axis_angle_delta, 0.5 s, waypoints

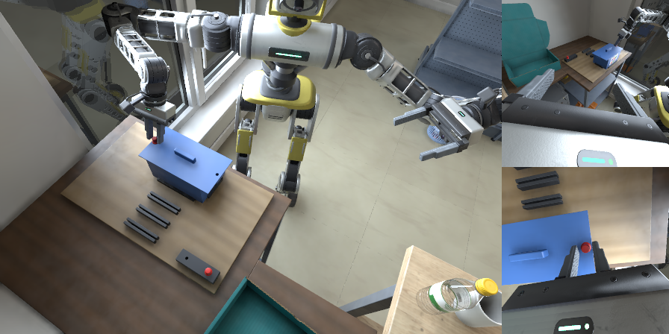R 349 -360 130, 30 -10 -95, -30 -95 0, 26. L 385 300 320, 32 -89 -32, -95 -28 -17, 110. Base. Camera 853 -42 837, -53 -3 -85, -13 99 5

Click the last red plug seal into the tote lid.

right position: 2.1 1.4 3.2; rotation: 0.18 0.97 -0.19 0.6; gripper: 3.6
left position: 0.0 0.0 0.0
base: 0.0 0.0 0.0
